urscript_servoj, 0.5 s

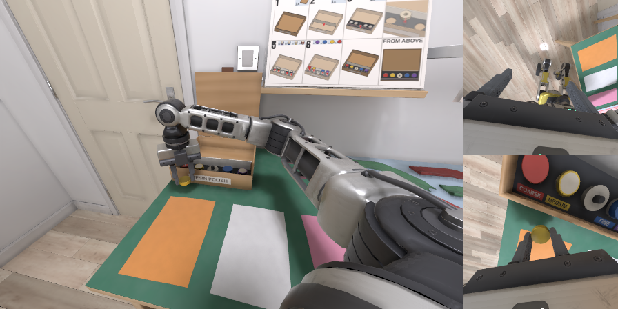R joints 85 41 -75 88 86 -102 66, 495 -208 58, 0 0 -100, -32 -95 0, 36. L joints -10 146 46 85 147 -110 35, 329 234 379, 0 0 -100, 0 -100 0, 110. Torso joints 271. Base. Head -42 30. Camera 107 -61 370, 64 -58 -50, -67 -74 0
servoj([1.4841, 0.7075, -1.3056, 1.5409, 1.5012, -1.7766, 1.1470]) # right
rq_move(172) # right
servoj([-0.1693, 2.5433, 0.7953, 1.4918, 2.5690, -1.9191, 0.6184]) # left
rq_move(0) # left
set_torso([0.271])
set_base([0.000, 0.000, 0.0000])
set_head([-0.7334, 0.5232])

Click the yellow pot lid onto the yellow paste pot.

servoj([1.5527, 0.7170, -1.3076, 1.4326, 1.5252, -1.8184, 0.7799]) # right
rq_move(186) # right
servoj([-0.1694, 2.5407, 0.7942, 1.4988, 2.5679, -1.9141, 0.6203]) # left
set_torso([0.273])
